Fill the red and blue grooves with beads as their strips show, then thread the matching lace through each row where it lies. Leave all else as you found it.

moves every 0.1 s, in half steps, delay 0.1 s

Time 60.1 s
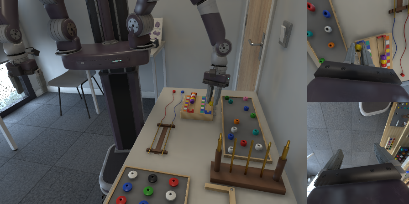C530 R366584433500600499600500497094e376466466 L552610432484596478422501562021e532496463

L444496555465468523500
L448500550461464524500
L459504541460466519500
L471508529466472513500
L479520520479482508500
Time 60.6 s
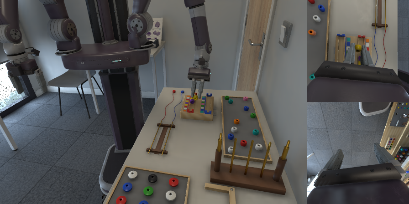C530 R366584433500600499600500497094e376466466 L539610445478578442407500536021e531499484

L487530513489490504500
L492532507
L498528504
L499518503
L499508503
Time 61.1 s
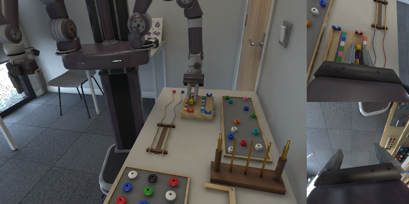C530 R366584433500600499600500497094e376466466 L536617449481570432404500527021e534509490

L500502504
L500500507
L500500507
L499500505
hold
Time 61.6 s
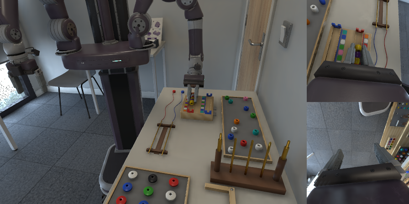C530 R366584433500600499600500497094e376466466 L536619450481571432404500527021e534510491

hold
hold
L498498501500500500500
hold
hold
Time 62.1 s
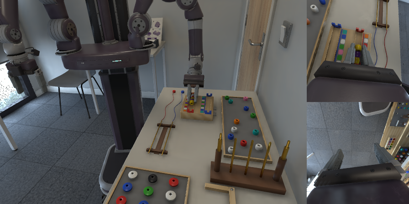C530 R366584433500600499600500497094e376466466 L536619450481570432404500527021e534510491

hold
L498498501500500500510
L498498501500500500509
hold
hold
L500494500
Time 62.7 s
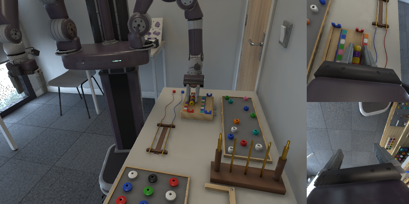C530 R366584433500600499600500497094e376466466 L536619450481570432404500527030e534510491

L502482499502502499500
L503470493508506498500
L506464483517514494500
L512464469527524491500
L519466454536532486500
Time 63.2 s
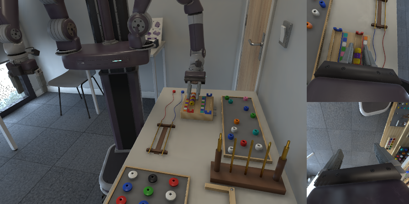C530 R366584433500600499600500497094e376466466 L537613448479575438405500532030e532503487

L526470442538534482500
L529476436532530483500
L532482432525524483500
L532488432522520482500
L534490428522520482500
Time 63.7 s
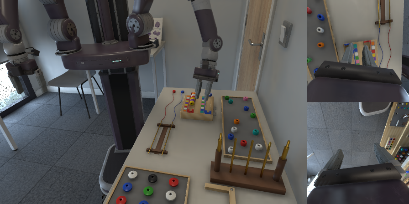C530 R366584433500600499600500497094e376466466 L544606432479593470418500557030e529492466

L536496425522524482500
L538500419523526477500
L540506415526530470500
L542510414530536464500
L543516416530540456500
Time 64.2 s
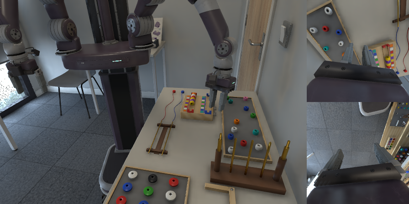C530 R366584433500600499600500497094e376466466 L555606410495600495434500575030e526497446

L543520420528542453500
L538522431525544448500
L533524443520540451500
L528528453512530462500
L523532468506520475500
